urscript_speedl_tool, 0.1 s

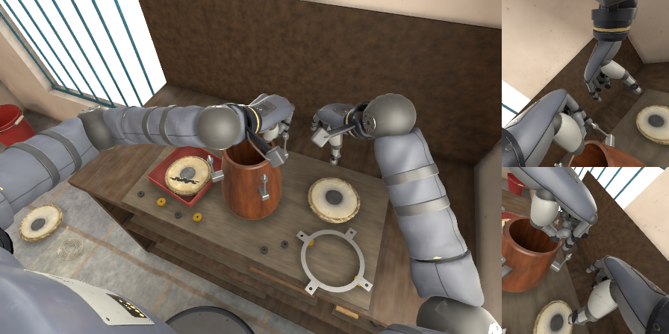R 150 483 428, -1 99 11, -33 -11 94, 61, tips 15 -5 124, 15 98 125, 6 43 74, -10 40 66, -21 39 59. L 56 455 440, 23 92 32, -64 39 -66, 0, tips 21 -44 80, 18 -47 124, 6 -44 75, -10 -40 66, -23 -38 59. Base. Camera 789, -3 80 60, 100 4 0

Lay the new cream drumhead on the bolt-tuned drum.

speedl(in_tool([-0.251, -0.053, 0.105, 0.22, 0.13, -0.21]), a=5) # right
rq_move(95) # right
set_thumb([0.000, 0.000, 0.000]) # right
set_index([0.000, 0.000, 0.000]) # right
set_middle([0.000, 0.000, 0.000]) # right
set_ring([0.000, 0.000, 0.000]) # right
set_little([0.000, 0.000, 0.000]) # right
speedl(in_tool([0.198, 0.018, 0.126, 0.24, -0.05, -0.32]), a=5) # left
rq_move(255) # left
set_thumb([0.000, 0.000, 0.000]) # left
set_index([0.000, 0.000, 0.000]) # left
set_middle([0.000, 0.000, 0.000]) # left
set_ring([0.000, 0.000, 0.000]) # left
set_little([0.000, 0.000, 0.000]) # left
set_base([0.000, 0.000, 0.00])
